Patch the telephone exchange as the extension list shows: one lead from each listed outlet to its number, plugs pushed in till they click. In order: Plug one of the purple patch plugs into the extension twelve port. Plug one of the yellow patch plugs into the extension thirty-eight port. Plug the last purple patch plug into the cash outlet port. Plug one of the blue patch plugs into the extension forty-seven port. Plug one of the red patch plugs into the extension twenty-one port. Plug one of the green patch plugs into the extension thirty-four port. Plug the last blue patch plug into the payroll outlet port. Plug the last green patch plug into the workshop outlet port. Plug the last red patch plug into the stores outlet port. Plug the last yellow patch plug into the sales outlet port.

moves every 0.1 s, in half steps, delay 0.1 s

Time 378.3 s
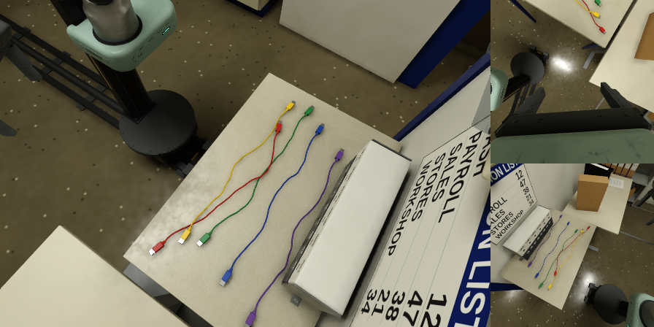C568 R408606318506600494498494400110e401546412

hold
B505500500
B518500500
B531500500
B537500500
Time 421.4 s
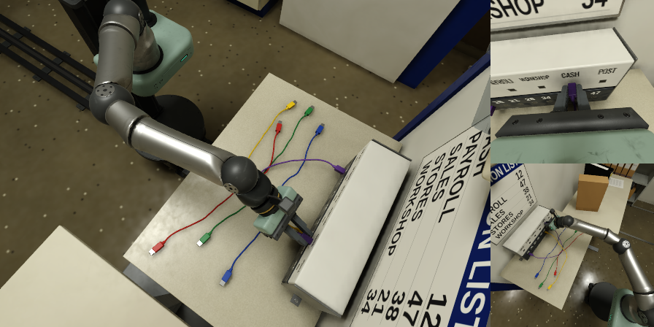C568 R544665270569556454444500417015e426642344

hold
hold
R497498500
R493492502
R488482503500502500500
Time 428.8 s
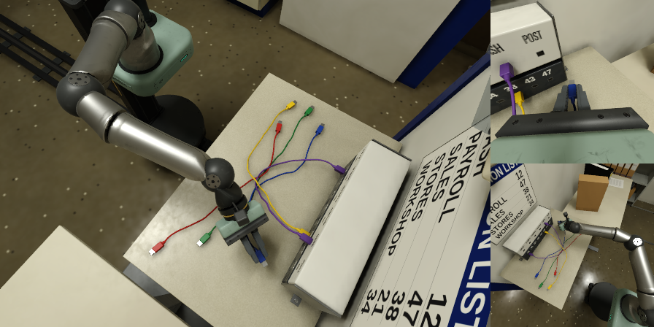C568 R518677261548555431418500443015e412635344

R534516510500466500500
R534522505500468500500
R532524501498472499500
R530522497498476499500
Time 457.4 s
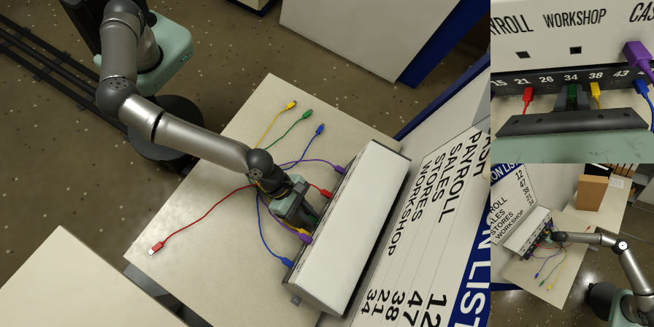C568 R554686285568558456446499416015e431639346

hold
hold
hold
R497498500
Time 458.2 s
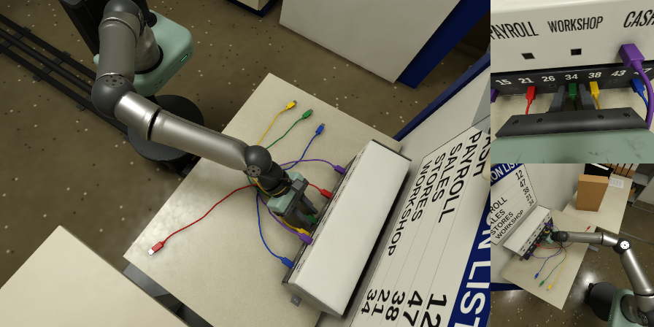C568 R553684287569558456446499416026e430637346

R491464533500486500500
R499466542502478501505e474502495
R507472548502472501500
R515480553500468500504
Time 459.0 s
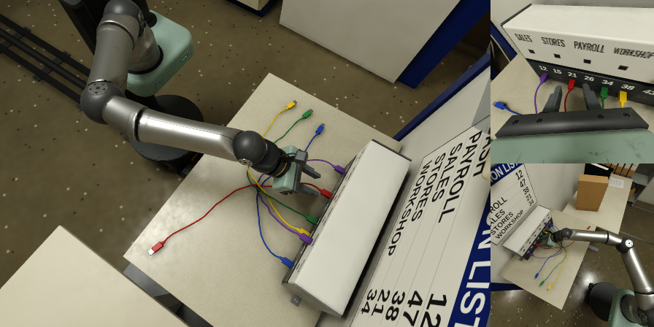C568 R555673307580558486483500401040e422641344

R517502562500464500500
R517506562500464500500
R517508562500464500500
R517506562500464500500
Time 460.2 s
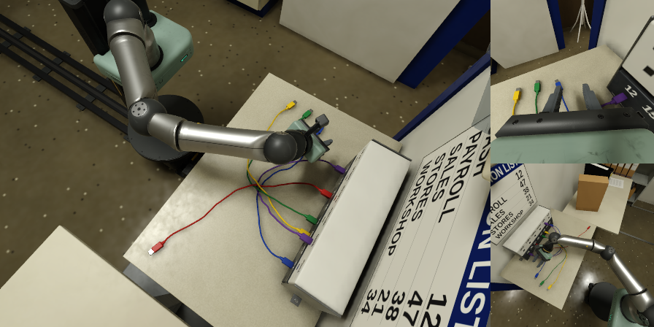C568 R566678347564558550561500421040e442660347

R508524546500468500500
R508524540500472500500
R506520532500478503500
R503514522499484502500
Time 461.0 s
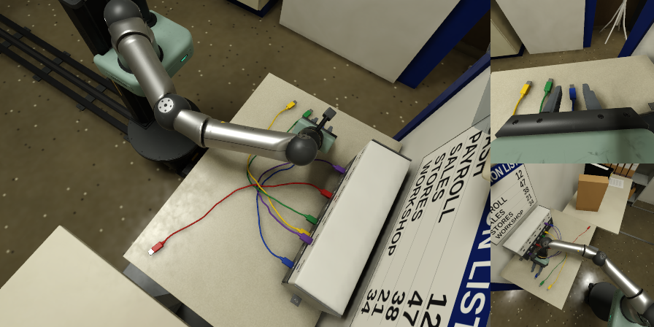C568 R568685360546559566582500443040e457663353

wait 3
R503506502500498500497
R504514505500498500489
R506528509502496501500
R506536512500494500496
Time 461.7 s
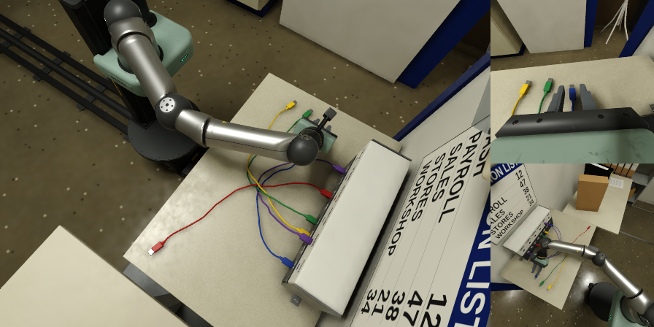C568 R568686360546559567583500444029e458664354

R508540513500494500500
R504534505
R503526502
R500514503
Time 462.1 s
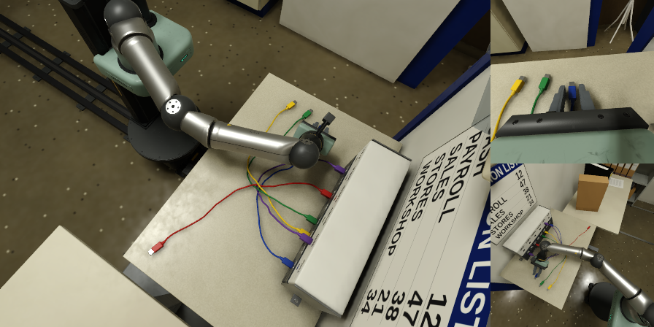C568 R569694362543559569585500447025e460668356

R499506502
R498502499
hold
R500502500500500500475
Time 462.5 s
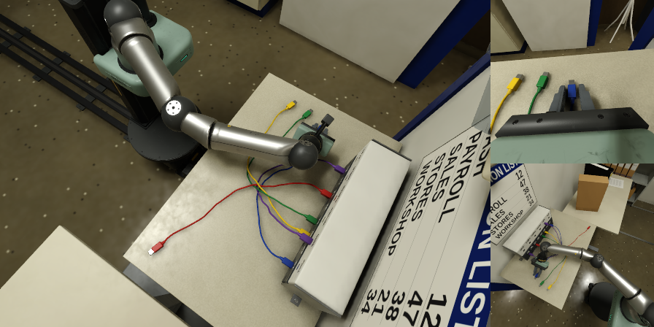C568 R570696363543558569585500447025e460669356

hold
hold
hold
hold
hold
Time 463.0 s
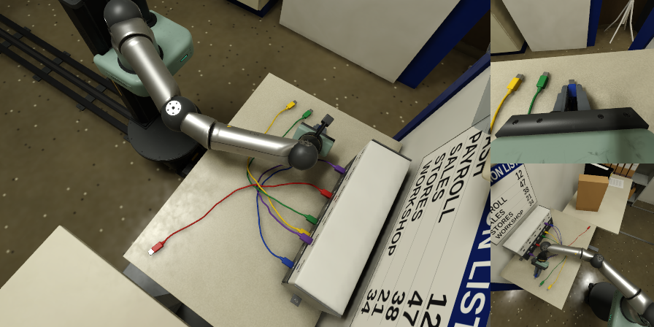C568 R570696363543558569585500447015e460669356

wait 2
R497494500499502502500
R494486501499506502500
R490470503500512500500
R487458501500516500500
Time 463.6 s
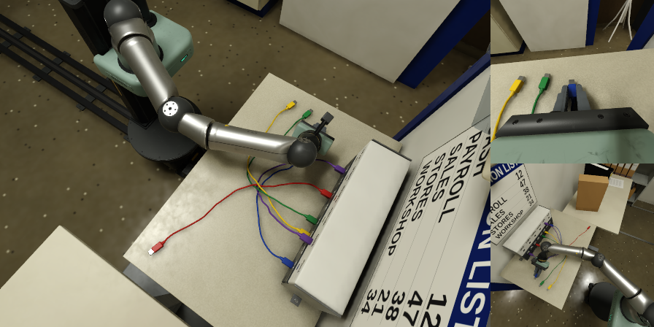C568 R569694363545559567583500444015e458668354

R484452491500522500500
R484452481501528498500
R485460467501534498500
R486466455500536500500
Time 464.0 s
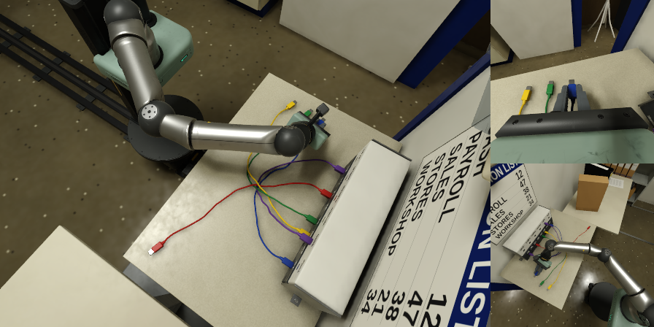C568 R565684360557559557571500429015e447664348

R486470448500536500500
R489474445500536500500
R488474442498536499500
R488474442498538499500e453472490
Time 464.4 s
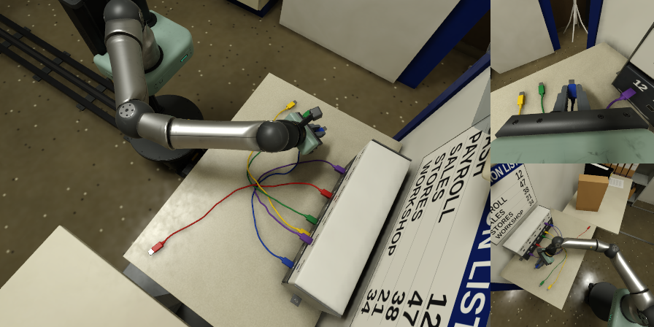C568 R563677349571559539548500412015e435659344

R485472442500538500500
R485474442500538500500
R485474439500538500500
R484472441500538500500
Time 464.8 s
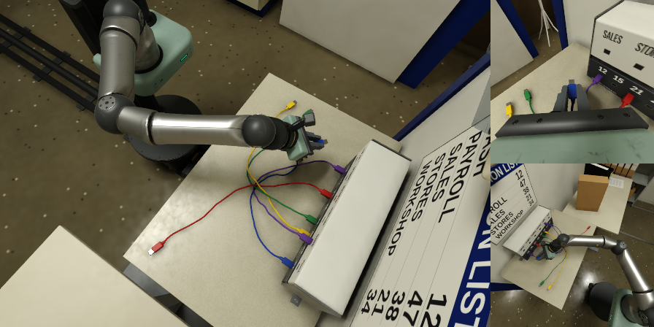C568 R559672336579559517521500402015e426651343

R485474442500538500500
R484474441500538500500
R483474443499536502500
R481472441497536500500
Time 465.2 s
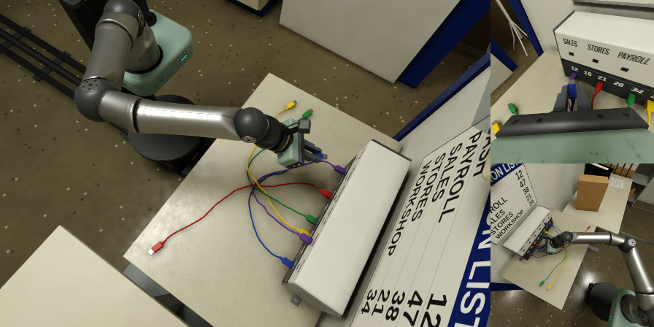C568 R556666323581559494492500400015e420638344

R484476441500538500500
R487480443500536500500
R495488449499532502500
R502496454500530500500
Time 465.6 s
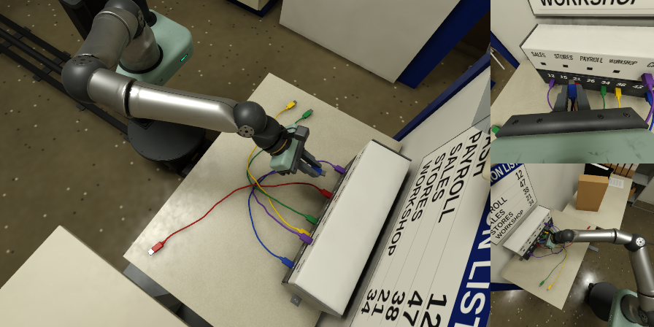C568 R552661310576559472465500406015e420625348

R508506462500526500500e531486513
R514512468500520500500e531500508
R517518477500514500500e531504505
R516516485497510500500e528506503
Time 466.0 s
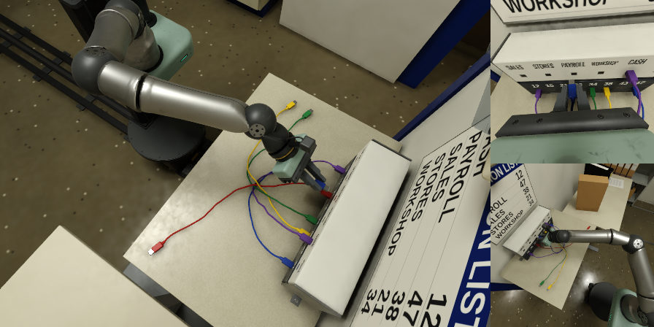C568 R555663302570559459450500414015e426621351

R513514489497506500500e519506501
R506508495
R503504500
hold
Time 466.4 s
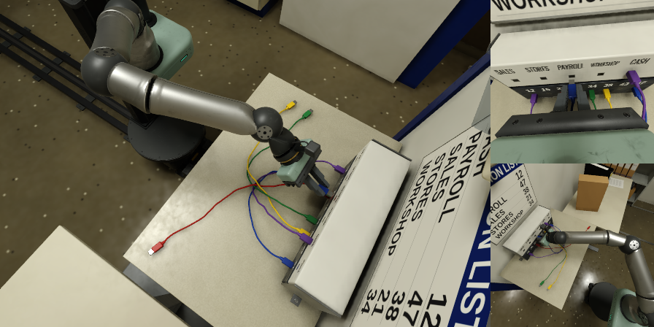C568 R557665300568559456446499416015e430622351

R501502498
hold
R500500500
R500500500500502500500
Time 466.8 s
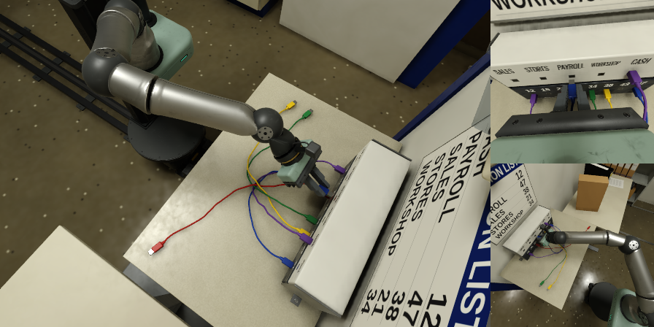C568 R557665300568559456446499416015e431623351

R500500500
hold
hold
R501498498503500500500
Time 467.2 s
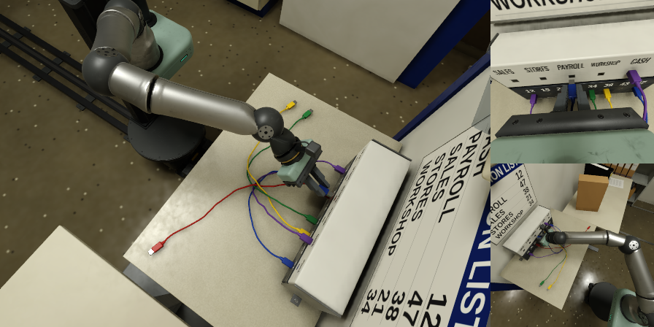C568 R557665300568559455446499416015e431623351

R504498495504502501500
R506500495
R508502496
R508500493
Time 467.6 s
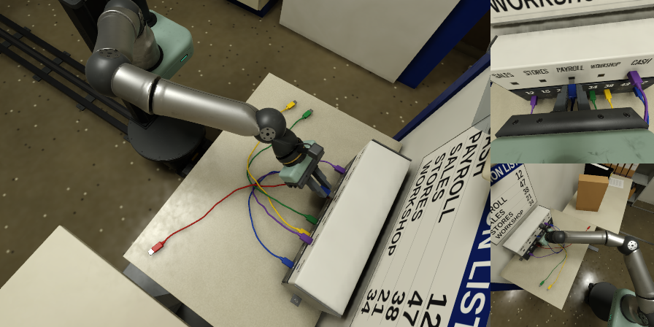C568 R558665299567560456445500416015e432623351

R509500494
R508500496
R506500495
R509500494
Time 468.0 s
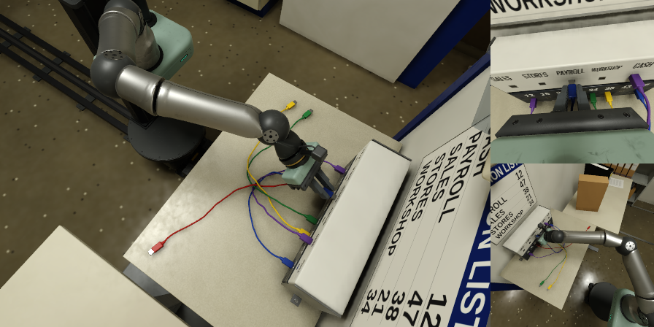C568 R560665298567560456445500416015e434624351

R510500493
R510500493
R513500492
R514500491
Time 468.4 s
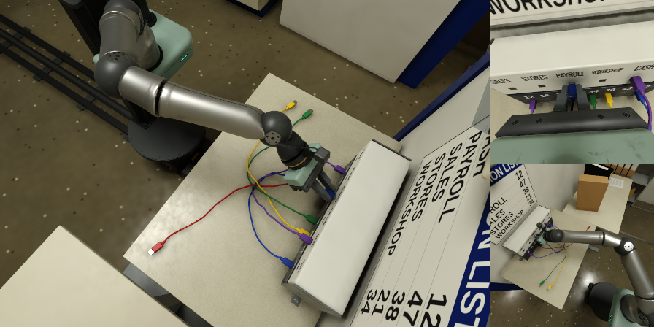C568 R561665297567561456445500416015e436625351

R514500491
R510500493
R510500493
R508500496
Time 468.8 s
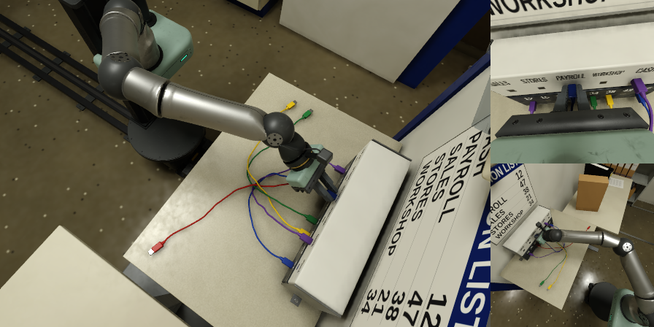C568 R562665297567561457445500416015e437626351

R504500498
R500500500
R497500500
hold
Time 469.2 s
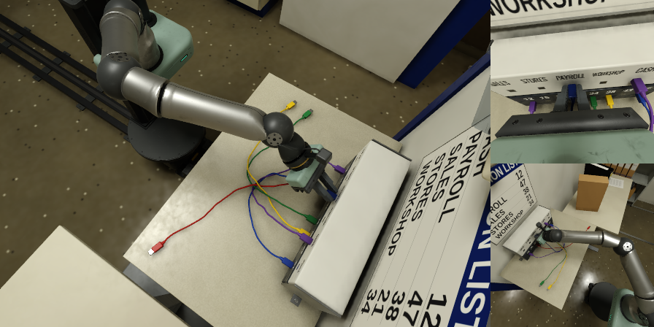C568 R562665297567560456445500416015e437626351

hold
hold
R499500502500500500511
hold
hold
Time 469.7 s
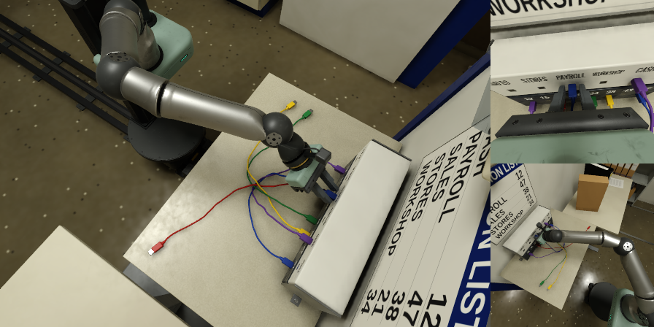C568 R562665297567559456445500416026e436626351

hold
R497498500
R495492504
R491482508500498500503
R487474518500496500500
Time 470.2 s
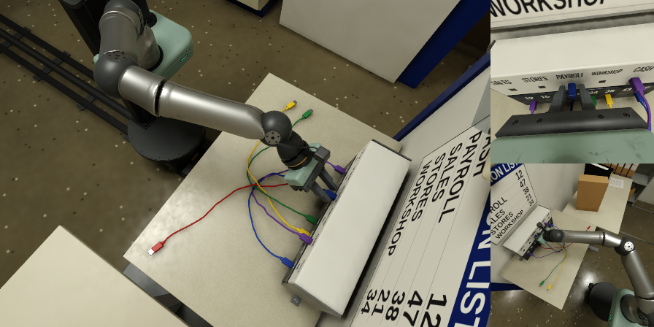C568 R561664297567560456445500416026e436625351

R483468530500492500504
R487470545500484500500
R491476556500476500506
R497488568500470500500
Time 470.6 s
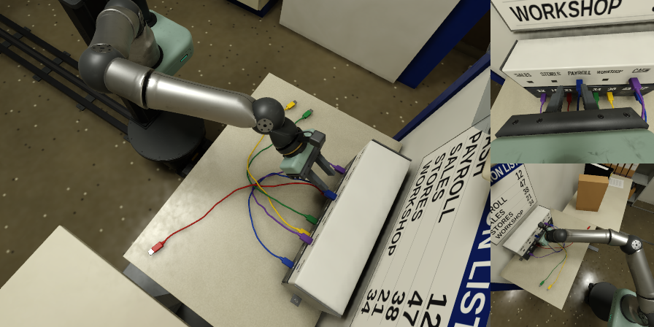C568 R558658305571559462453500412039e430621352

R501500576502466501503
R503512577502464501500
R501518576500462500500
R502522578500462500500e487554478
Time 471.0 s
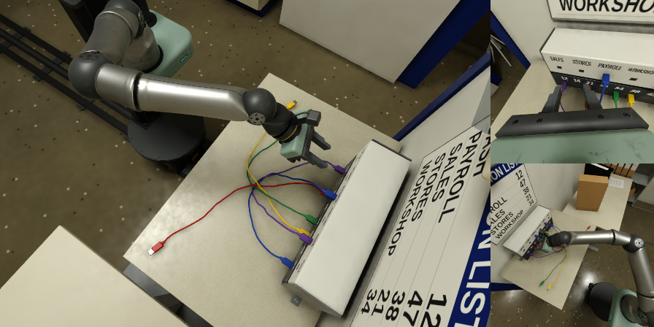C568 R558658322578560482477500403042e424624349

R501526576500462500500e493556480
R501530576502462501500e497556483
R500528577502462501500
R500528577500464500500
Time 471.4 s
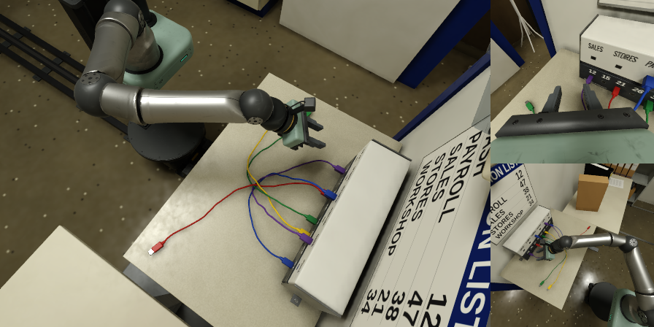C568 R558664339580560505506500400042e422635345

R499530576500464500500
R500532574502462501500
R499536572503462500500
R499538569501462498500
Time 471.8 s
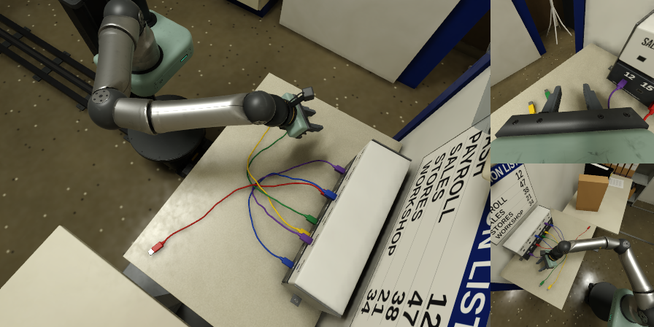C568 R558671355575560527534500406042e424646343

R497540565500464500500
R496542556500468500500
R496540549500470500500
R497532538502476501500
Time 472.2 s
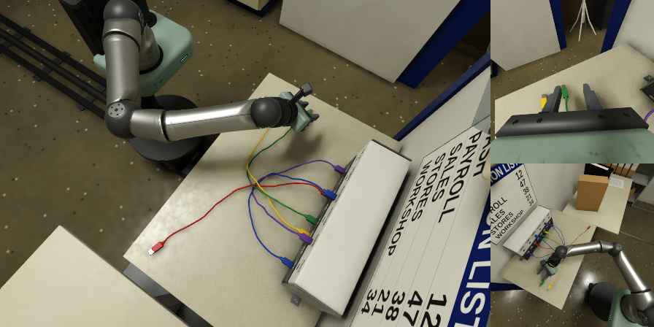C568 R558680369566560546557500418042e429657343

R499524529500482500500
R499516519500488500500
R500508510
R500502503499498502500
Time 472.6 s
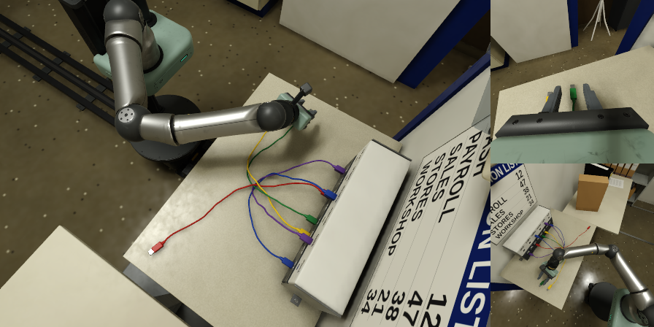C568 R557684375560560554567500426042e433663344

hold
R500500500
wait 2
R502508501500498500496
R505516504500498500487
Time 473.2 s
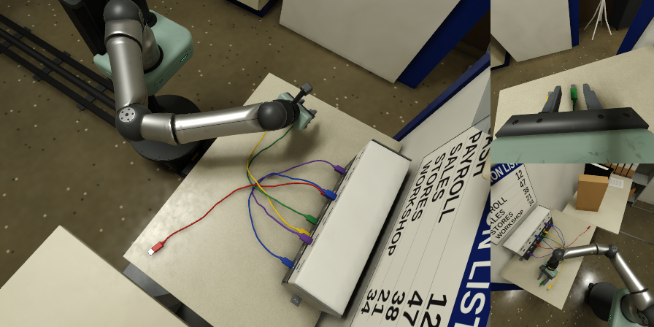C568 R557684375559560554567500426042e433663344

R510528507500496500500
R511536508500494500496
R510540507
R506536505500498500500
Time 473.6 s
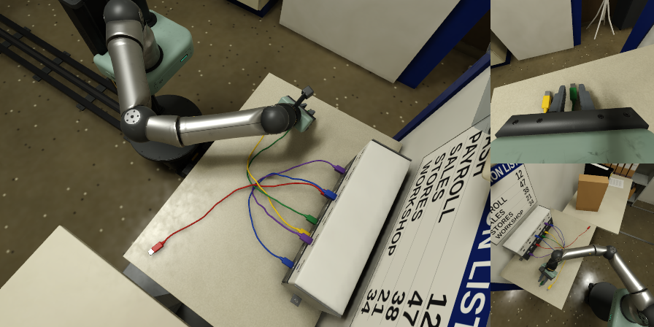C568 R559690376557560556570500428025e436666345

R503526502
R502516501
hold
hold
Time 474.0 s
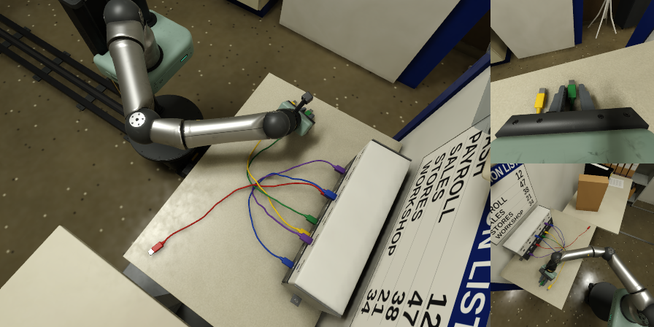C568 R560696377557560556570500429025e437669345

R500502500500500500475
hold
hold
hold
hold
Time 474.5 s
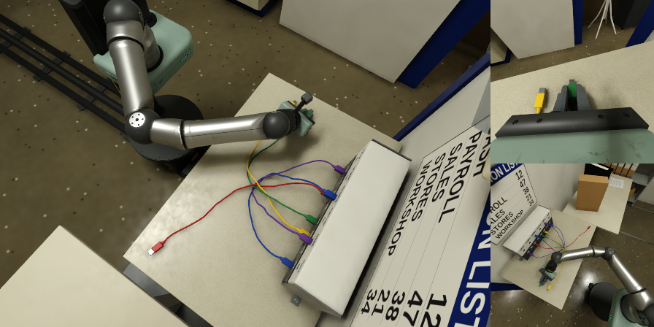C568 R560696377557560556570500429015e437670345

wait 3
R500494500
R500484500500504500500
R499466494500508500500
R498452486500512500500
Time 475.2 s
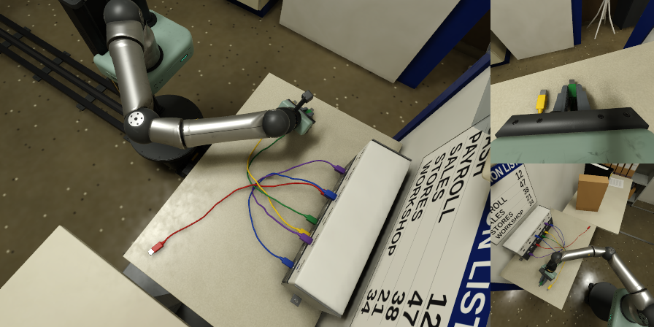C568 R560694377558560555569500428015e436668345

R497442473500520500500
R494438461500526500500
R490438443500530500500e462456492
R488444429500534500500
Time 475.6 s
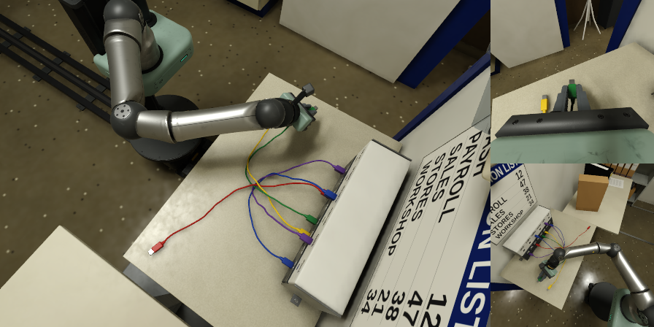C568 R559681370566560545556500417015e432659343

R486450418501536498500
R486456415500536500500
R482462410500538500500
R480464409498538499500
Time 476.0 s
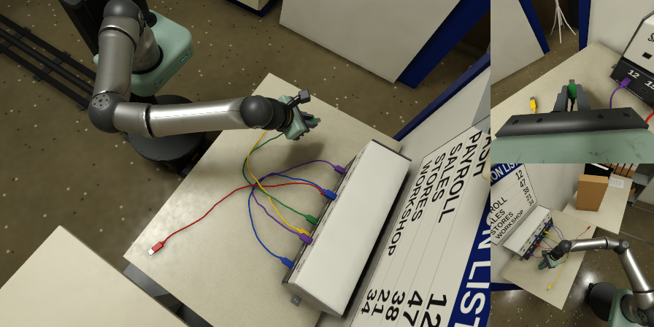C568 R556670351576560525531501405015e423649343

R480468406498536499500
R480470406500536500500
R478470405500538500500
R478472405499538502500
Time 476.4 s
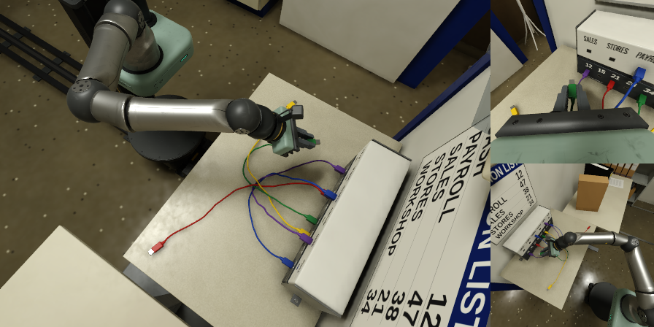C568 R551663330580560503503501400015e416639344

R478474405500538500500
R477480403498538499500e494464511
R479488407498536499500e503470510
R484496411500534500500e510474510
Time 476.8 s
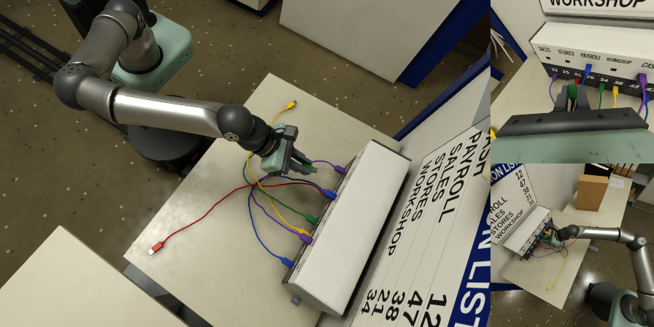C568 R546658309578560480475500403015e413629346

R489506420499532502500e520482507
R498516432499528502500
R508524446500522500500
R514524458498516499500
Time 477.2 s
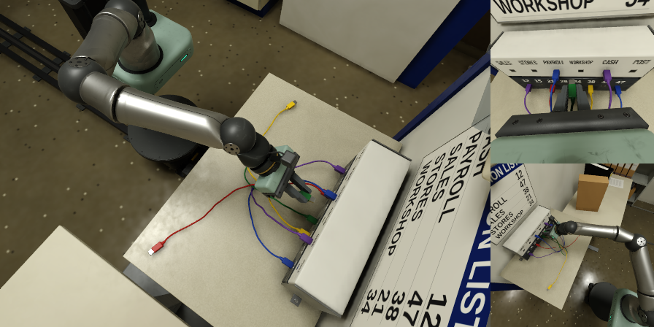C568 R544660293571560463454500411015e417626347

R516522472497510500500
R516520482500506500500
R512514491500504500500
R506508495
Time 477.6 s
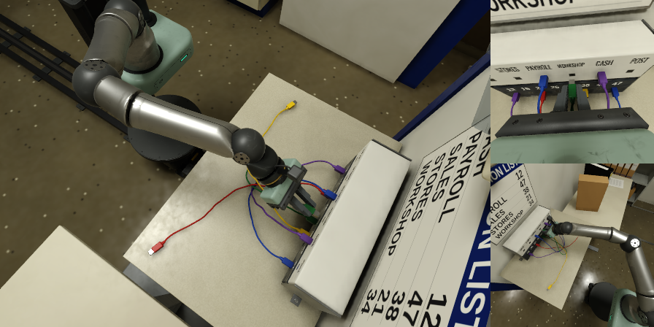C568 R547665287568560458448500415015e424628348

hold
R503504500
hold
R500500500
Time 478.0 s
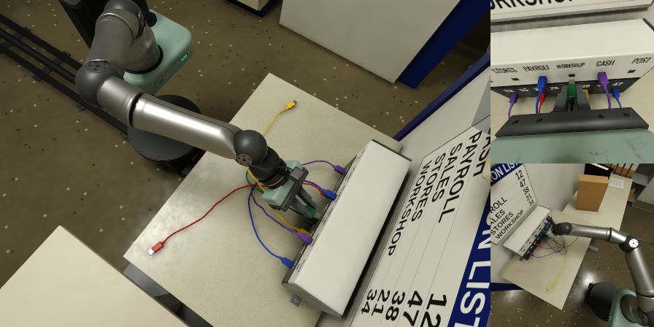C568 R548666286568560458447500415015e425628348

hold
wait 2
R501498498502502501500
R502498497502504501500
R505498496502504501500
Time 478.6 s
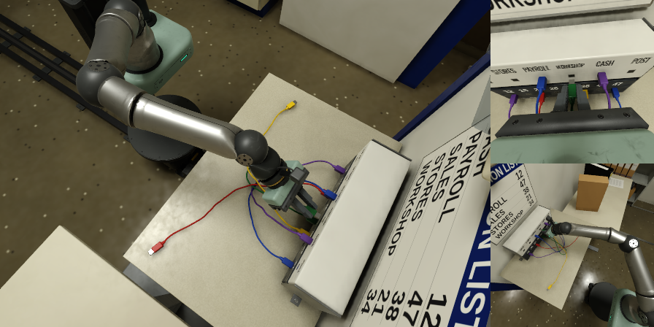C568 R548665286567560457446500416015e425628348

R508498496
R509500494
R509500494
R509500494
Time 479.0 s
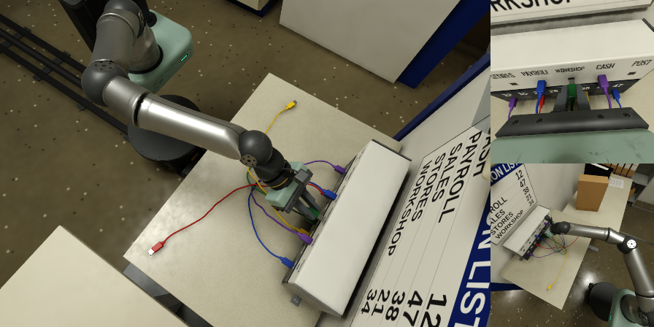C568 R550665285567561457445500416015e428629348

R509498494
R509498494
R508498493
R510498493
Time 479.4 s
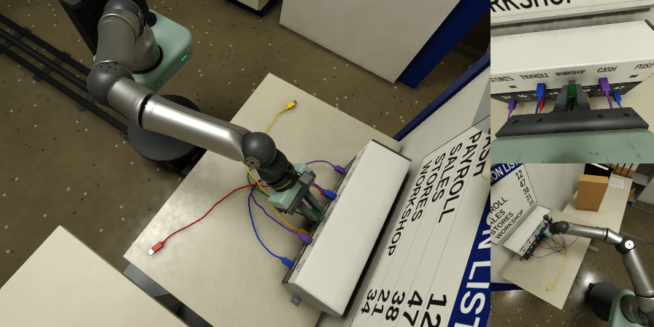C568 R551665284566561457445500416015e431630348

R510498493
R512498491
R513498489
R515498489
